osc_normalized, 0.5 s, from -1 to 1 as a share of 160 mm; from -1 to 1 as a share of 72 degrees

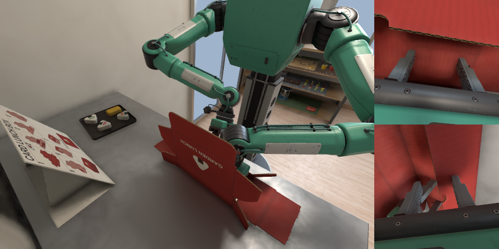R 517 106 70, 52 16 -84, -85 0 -52, 50. L 573 199 15, 0 0 -100, 0 100 0, 70. Base. Camera 940 350 570, -58 -54 -62, -68 73 0

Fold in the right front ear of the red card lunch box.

[-0.439, -0.162, 0.170, -0.086, 0.254, -0.033, 0.63, -0.002, 0.000, 0.002, 0.000, 0.000, 0.000, -0.28, 0.000, 0.000, 0.000]
